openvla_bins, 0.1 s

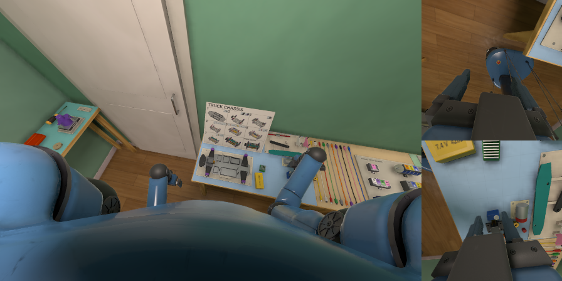R 473 176 828, -1 49 87, 13 -86 49, 44. L -224 247 806, 0 49 87, 99 9 -5, 94. Base. Camera 1727, 0 -50 -87

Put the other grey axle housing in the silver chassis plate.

146 133 130 128 128 128 119 128 128 128 128 128 128 255 128 128 128
